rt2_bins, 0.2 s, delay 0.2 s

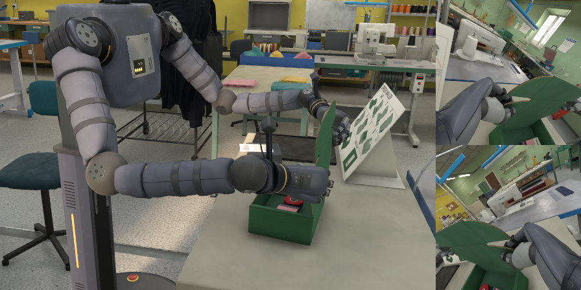R 657 -154 202, 0 93 -38, 100 0 0, 0, tips 15 36 125, 21 51 126, 4 52 125, -12 52 121, -27 52 110. L 655 160 204, 1 -93 -37, -100 0 0, 1, tips 15 -36 125, 21 -52 125, 4 -52 125, -13 -52 122, -27 -53 109. Base. Camera 769 -1064 591, -34 88 -34, 93 37 2

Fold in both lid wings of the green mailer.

0 126 128 127 128 128 116 254 128 130 127 128 125 127 129 126 128 128 128 128 128 128 128 126 128 127 129 129 142 255 128 128 128 128 129 128 128 130 128 128 128 127 128 128 128 128 128 128
